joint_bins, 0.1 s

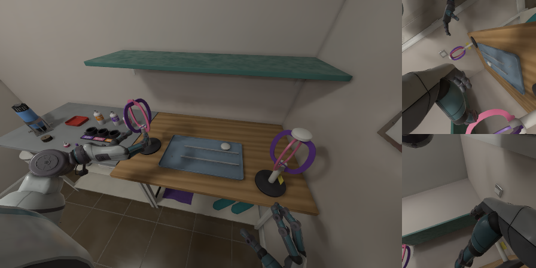R joints -10 20 -11 128 -2 38 54, 403 -78 126, 61 79 8, 39 -39 83, 119, tips 21 -14 152, 30 130 154, 6 130 154. L joints -3 25 48 133 108 -55 -141, 488 458 214, 100 7 -5, -7 100 3, 64, tips 21 -16 153, 34 -101 154, 9 -100 154. Torso joints 436. Base. Head 24 41. Camera 213 34 598, 69 31 -66, 41 -91 0

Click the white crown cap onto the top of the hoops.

128 128 128 128 128 128 128 255 128 128 128 128 128 128 128 128 128 127 136 121 129 121 130 144 138 128 128 128 128 128 128 128 128 128 128 128 128 128 128 128
